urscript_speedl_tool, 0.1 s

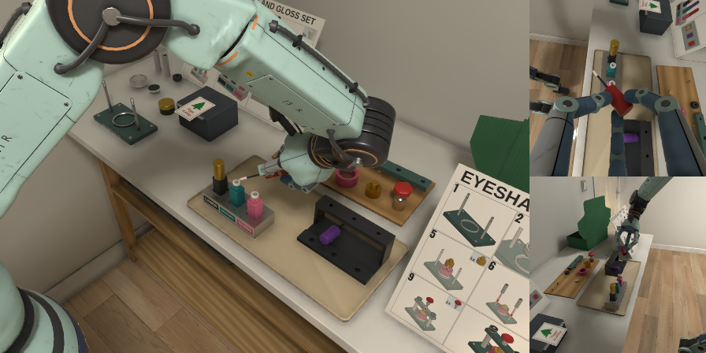R 28 562 625, -41 74 53, 88 17 44, 21, tips 0 -17 145, 17 9 146, -16 9 145. Base. Camera 766, 0 68 73, 100 0 0

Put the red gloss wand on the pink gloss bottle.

speedl(in_tool([0.039, 0.000, 0.023, 0.40, 0.08, -1.80]), a=5)
rq_move(245)
set_thumb([0.000, 0.000, 0.000])
set_index([0.000, 0.000, 0.000])
set_middle([0.000, 0.000, 0.000])
set_base([0.000, 0.000, 0.00])
